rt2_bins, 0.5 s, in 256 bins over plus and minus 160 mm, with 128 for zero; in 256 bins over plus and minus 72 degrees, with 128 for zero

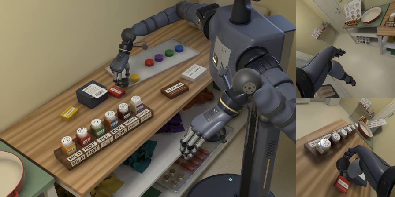R 440 -396 148, 0 -1 -100, 74 68 -1, 43, tips 15 16 124, 24 74 125, 5 74 126, -10 42 56, -22 42 51. L 374 440 463, 0 0 -100, -100 0 0, 96, tips 15 12 123, 21 -106 124, 4 -106 125, -13 -107 122, -28 -104 102. Base. Camera 692 1163 1238, -18 -77 -61, -96 28 -6

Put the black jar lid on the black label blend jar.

0 140 178 128 129 128 199 179 128 128 128 128 128 128 128 128 128 128 128 128 128 128 128 128 128 128 128 128 128 0 128 128 128 128 128 128 128 128 128 128 128 128 128 128 128 128 128 128
